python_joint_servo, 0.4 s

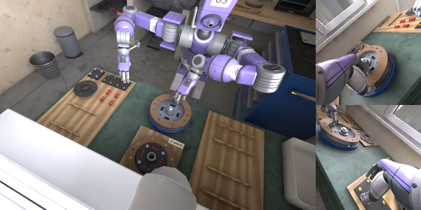R joints 129 108 -91 135 88 -56 5, 382 -339 68, 0 0 -100, 92 39 0, 52, tips 15 13 125, 24 80 126, 6 80 125, -10 40 66. L joints 143 26 -105 142 56 -83 106, 395 1 64, 4 1 -100, -97 26 -4, 29, tips 16 -24 124, 23 -68 126, 6 -68 126, -10 -43 56. Torso joints 287. Base. Camera 960 51 730, -57 -17 -80, -39 92 7
right.servo_j([2.246, 1.881, -1.583, 2.355, 1.538, -0.973, 0.084])
right.gripper.move(0.052)
right.move_thumb(0.015, 0.013, 0.125)
right.move_index(0.024, 0.080, 0.126)
right.move_middle(0.006, 0.080, 0.125)
right.move_ring(-0.010, 0.040, 0.066)
left.servo_j([2.495, 0.460, -1.834, 2.477, 0.974, -1.447, 1.847])
left.gripper.move(0.029)
left.move_thumb(0.016, -0.024, 0.124)
left.move_index(0.023, -0.068, 0.126)
left.move_middle(0.006, -0.068, 0.126)
left.move_ring(-0.010, -0.043, 0.056)
torso.move(0.287)
base.move(0.000, 0.000, 0.000)

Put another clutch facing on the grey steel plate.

left.servo_j([2.466, 0.453, -1.859, 2.477, 0.924, -1.453, 1.863])
left.gripper.move(0.015)
left.move_thumb(0.017, -0.044, 0.119)
left.move_index(0.022, -0.058, 0.123)
left.move_middle(0.006, -0.057, 0.121)
